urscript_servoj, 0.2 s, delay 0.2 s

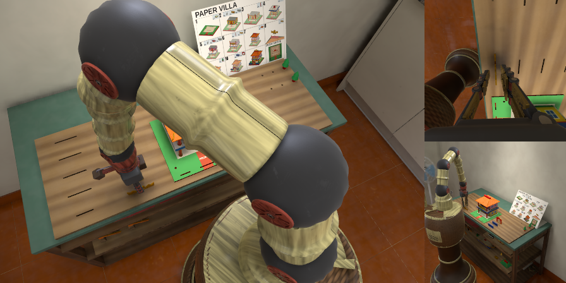R joints -7 20 44 101 -2 15 123, 473 57 79, -1 -1 -100, 91 -41 0, 29. Torso joints 328. Base. Camera 120 173 984, 27 -39 -88, -76 -65 6
servoj([-0.1303, 0.3575, 0.7657, 1.7595, -0.0266, 0.2631, 2.1537])
rq_move(200)
set_torso([0.328])
set_base([0.000, 0.000, 0.0000])

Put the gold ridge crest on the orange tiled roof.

servoj([-0.1267, 0.4296, 0.7973, 1.7127, -0.0200, 0.1975, 2.1452])
set_base([0.000, 0.000, 0.0001])
